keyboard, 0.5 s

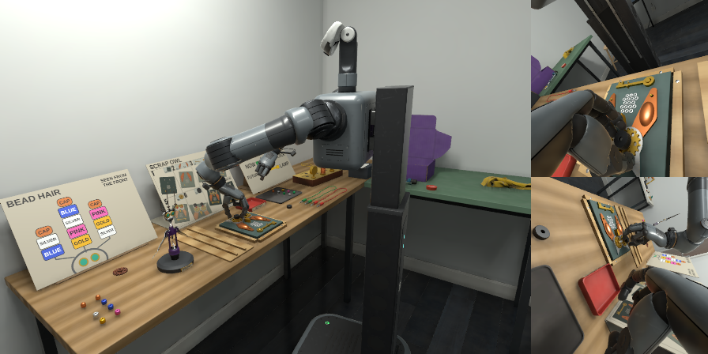R -32 460 1585, -39 90 20, -41 3 -91, 29, tips 17 15 108, 27 77 109, 6 44 74, -13 40 67. L -144 524 1269, 0 100 1, -100 0 -5, 33, tips 17 -22 123, 26 -72 125, 6 -72 125, -13 -40 66. Base. Camera 1378, -1 28 96, 100 4 0

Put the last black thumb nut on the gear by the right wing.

R> x1 L> d8 r39 w6 q8
